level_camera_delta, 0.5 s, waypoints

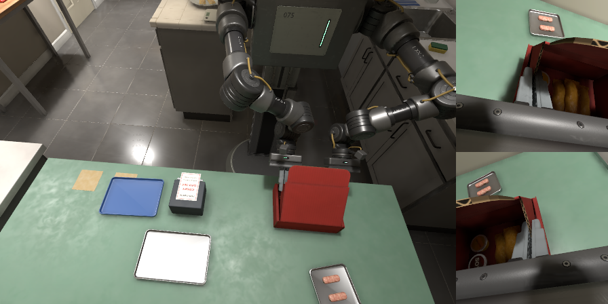R 207 744 377, -8 56 -83, -99 4 13, 3. L 410 745 362, -5 55 -83, -100 -4 4, 3. Base. Camera 866, 1 81 58, 100 -2 0

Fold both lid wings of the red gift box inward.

R499503501499499501502 L500502500499500500502 B500500500
